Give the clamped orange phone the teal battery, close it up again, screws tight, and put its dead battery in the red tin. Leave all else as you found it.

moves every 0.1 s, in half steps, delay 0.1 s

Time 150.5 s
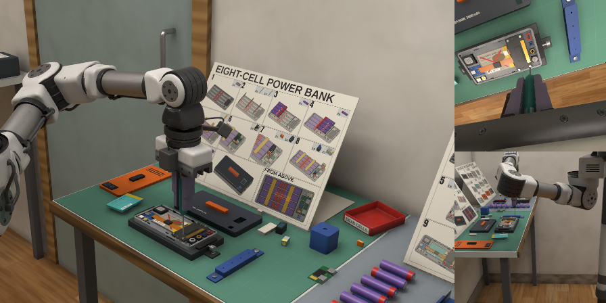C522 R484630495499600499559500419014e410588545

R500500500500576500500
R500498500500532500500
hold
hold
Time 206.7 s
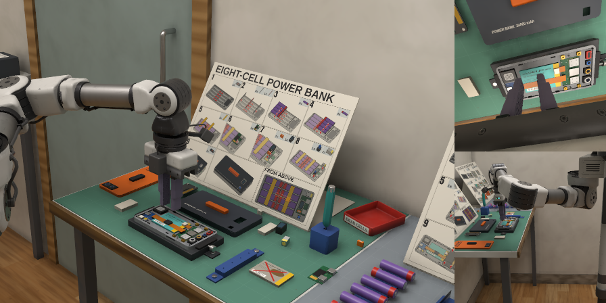C522 R476642521499600497573499432023e390596547

R510502633
R510502633504500498500
R509506626
R508526594
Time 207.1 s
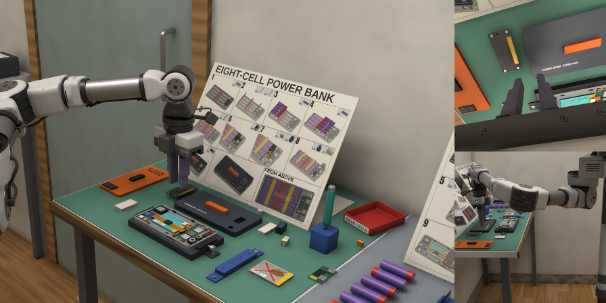C522 R478643548499600498573499432023e388599547

R506542556
R503536524
hold
hold
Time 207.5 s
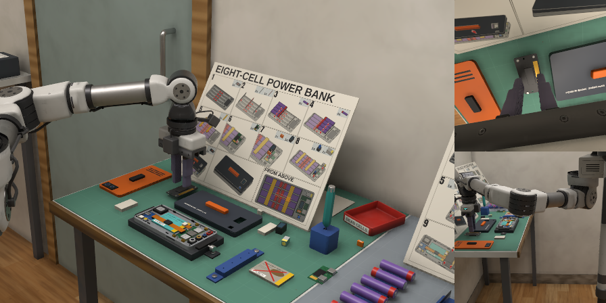C522 R479649558499600499573500432023e390602548

hold
hold
R502514500
R502526500
R500524500
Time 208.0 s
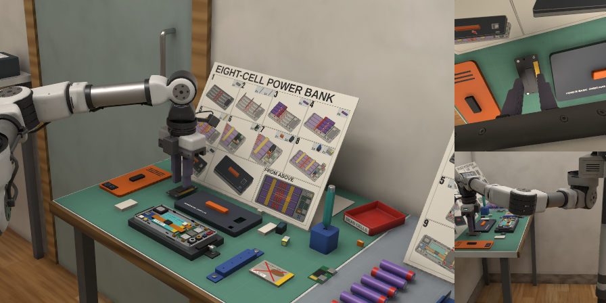C522 R479650558499600499573500432023e389602548

hold
R500500500
hold
hold
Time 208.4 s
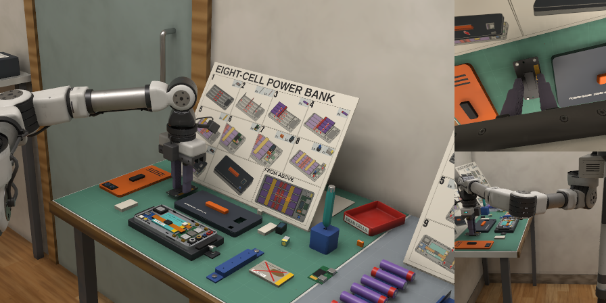C522 R479653558499600499573500432023e389604548

R500500500500500500477
hold
hold
hold
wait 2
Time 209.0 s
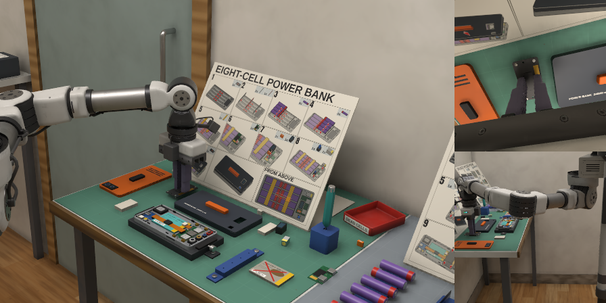C522 R479653558499600499573500432013e389604548

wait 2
R500472496
R503446486
R508438454
R511452418
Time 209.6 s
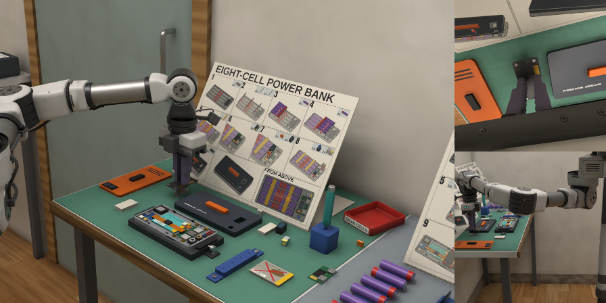C522 R479646557499600499573500432013e390601548

R517472391
R517490379
R517500373
R519502373
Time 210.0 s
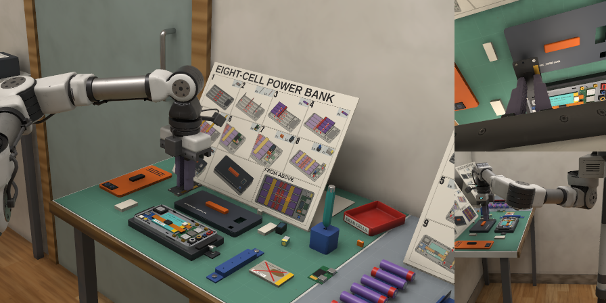C522 R483641531499600500573500432013e395596547

R519500371
R519502377
R514514403
R509526432
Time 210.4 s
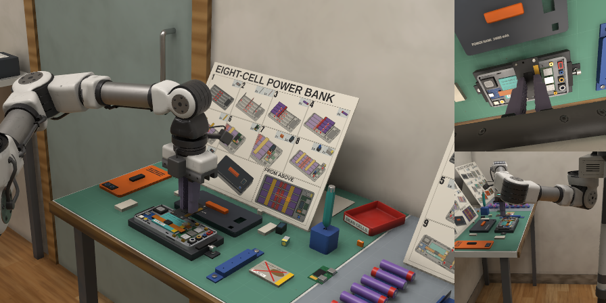C522 R486641509499600500573500432013e403593547

R505524466
R502510488
hold
hold
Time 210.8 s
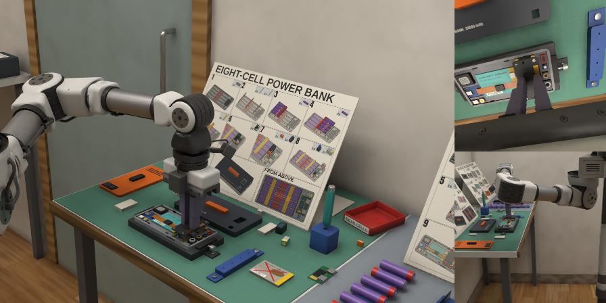C522 R487645503499600499573500432013e408594547

hold
R500508500
R500514502
R500512502
hold
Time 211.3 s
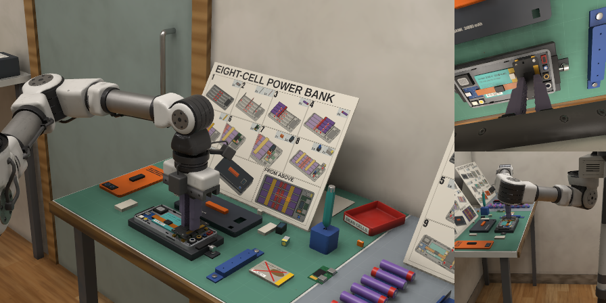C522 R487646503499600499573500432013e408595547

hold
R498506498
R498512498
hold
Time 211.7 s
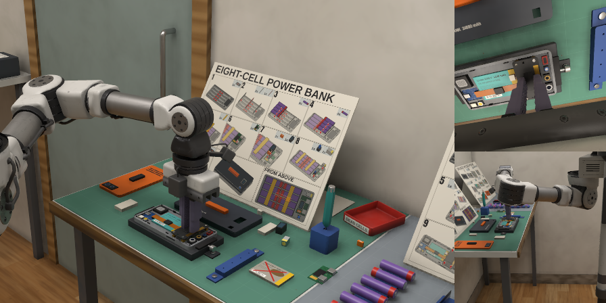C522 R487647503499600499573500432013e408595547

R500504500
hold
hold
R500502500
R500502500500500500510
R500500500500500500509
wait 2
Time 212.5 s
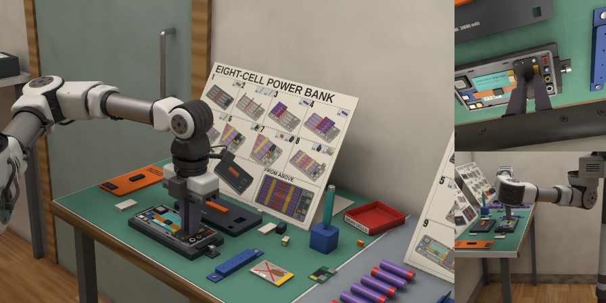C522 R487648503499600499573500432014e408596547

hold
hold
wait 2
R510472500
R526444499
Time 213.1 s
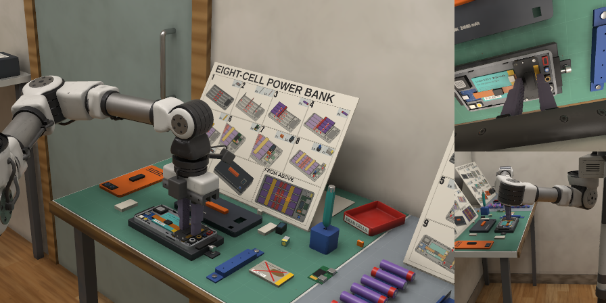C522 R487648503499600499573500432022e408596547

R562432499
R598438498500500500513
R620442499
R624442499
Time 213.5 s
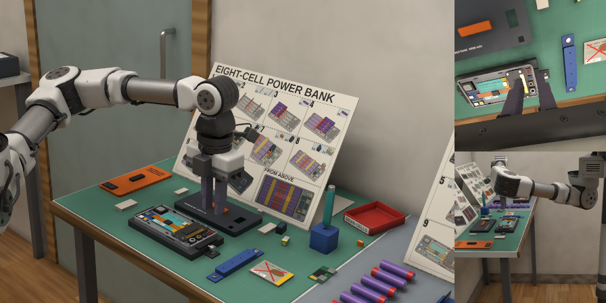C522 R501635503499600499573500432022e418590544

R622442499
R624442499
R624442499
R624442499
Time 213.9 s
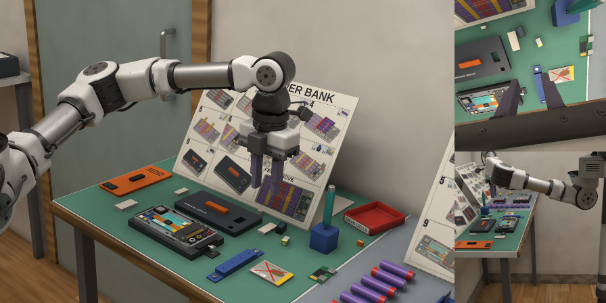C522 R526623503498600499573500432035e440584535

R620448501
R616458501
R588492502
R556528500
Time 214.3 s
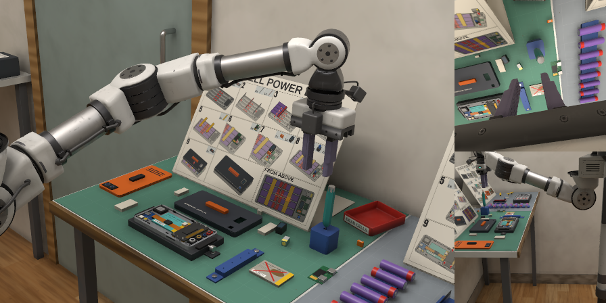C522 R549613502498600499573500432035e462580517

R526536503
hold
hold
hold
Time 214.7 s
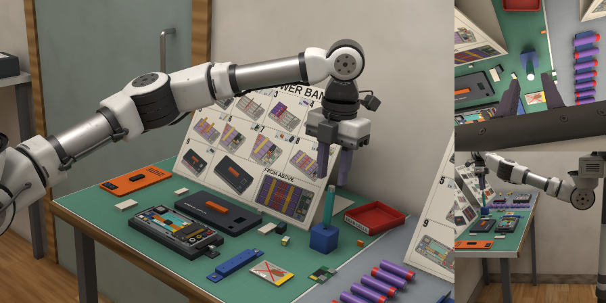C522 R554618502499600500573501432035e468583512

hold
R502528502500500502500
R502556502502500506500
R502582502
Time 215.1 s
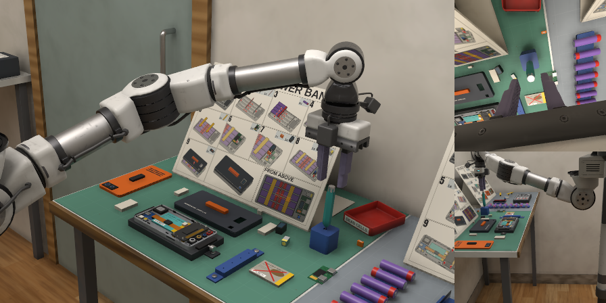C522 R554621502498600500573501432035e468583512

R500586500
R496576502
R498554500
R500528500
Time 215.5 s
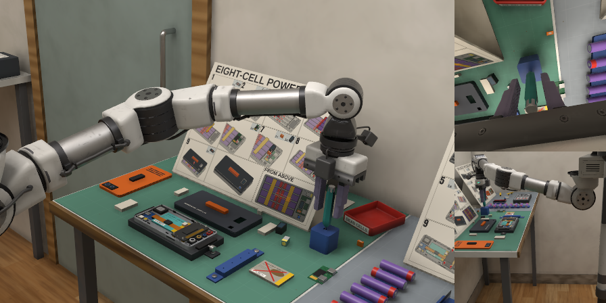C522 R554637503496600501573503432035e468591516

hold
hold
hold
R500500500500500502465
hold
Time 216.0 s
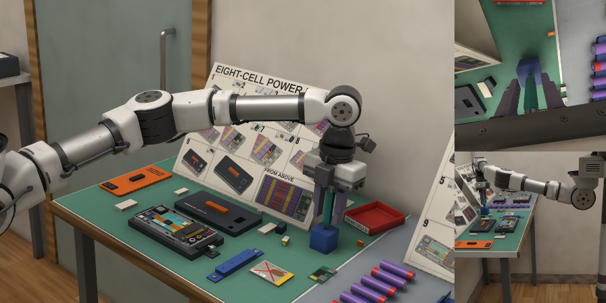C522 R554640503496600501573503432035e467593517

R500500500500500500500
hold
hold
hold
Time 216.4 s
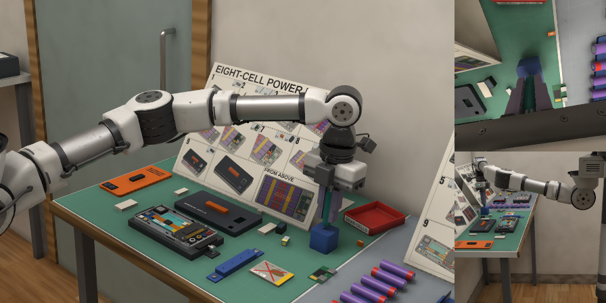C522 R554640503496600501573503432014e467593517

hold
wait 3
R498470500
R496442500500496500500
R486428501502474500500
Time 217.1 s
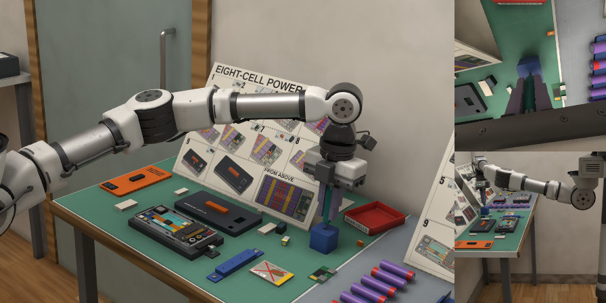C522 R554636503496600500573503432014e467592516

R472440503502448500500
R450462504502416502500
R440486503502392500500
R436502503502380498500
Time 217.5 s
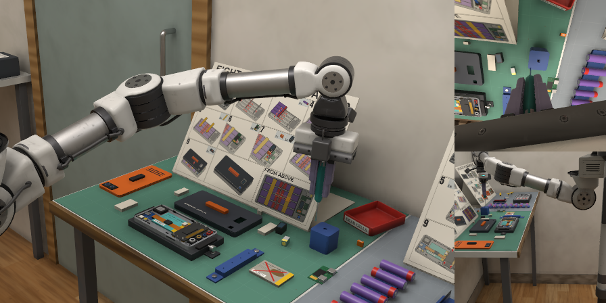C522 R547626503497600501595503469014e463585518

R436502503502376498500
R434502503502376498500
R434502503500376500500e437464527
R434504503500376500500e435466525
